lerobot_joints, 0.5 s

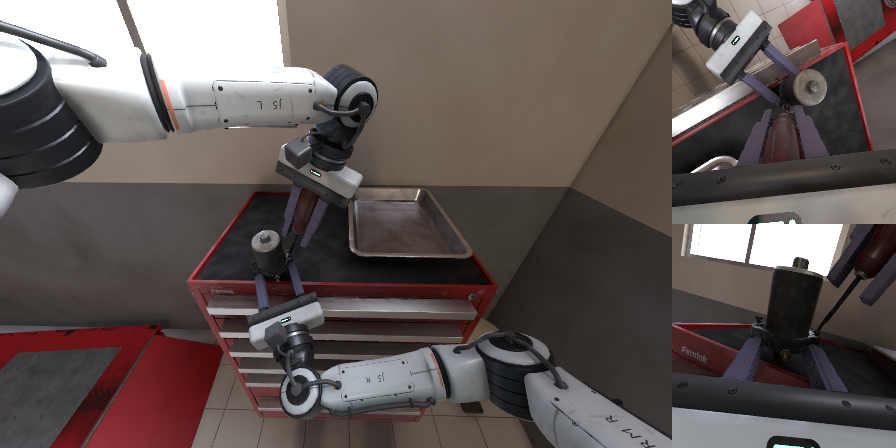R joints 57 3 -101 92 -48 -74 -83, 532 153 34, 91 39 18, 37 -92 11, 55. L joints 118 4 -108 68 -73 103 -140, 516 88 124, 8 36 -93, 29 88 37, 32. Torso joints 360. Camera 158 2 389, 83 2 -56, 2 -100 0
{"right_j1.pos": 56.7, "right_j2.pos": 3.4, "right_j3.pos": -101.2, "right_j4.pos": 92.0, "right_j5.pos": -48.0, "right_j6.pos": -74.4, "right_j7.pos": -83.0, "right_grip.pos": 43, "left_j1.pos": 118.4, "left_j2.pos": 3.9, "left_j3.pos": -107.8, "left_j4.pos": 68.4, "left_j5.pos": -73.4, "left_j6.pos": 103.1, "left_j7.pos": -140.2, "left_grip.pos": 25, "t1.pos": 360.3}

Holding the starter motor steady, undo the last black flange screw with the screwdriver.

{"right_j1.pos": 57.2, "right_j2.pos": 3.2, "right_j3.pos": -101.0, "right_j4.pos": 92.3, "right_j5.pos": -47.9, "right_j6.pos": -74.9, "right_j7.pos": -84.8, "right_grip.pos": 35, "left_j1.pos": 120.4, "left_j2.pos": 3.6, "left_j3.pos": -112.4, "left_j4.pos": 69.1, "left_j5.pos": -69.4, "left_j6.pos": 99.1, "left_j7.pos": -95.8, "left_grip.pos": 1, "t1.pos": 359.9}
